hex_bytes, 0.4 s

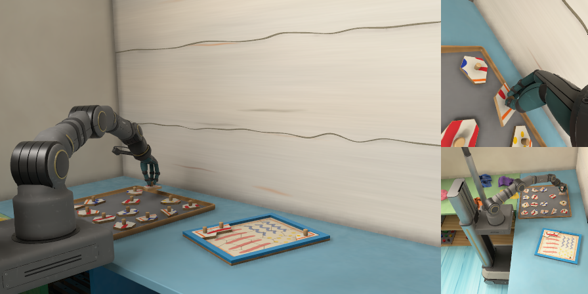R -262 402 1770, 1 100 1, 48 -1 88, 5, tips 12 31 104, 17 48 106, 4 49 106. Base. Camera 1228, -1 16 99, 100 3 0

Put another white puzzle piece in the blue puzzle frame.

7DE7E88017FB81881DFFF800800800800800800800800800800800800
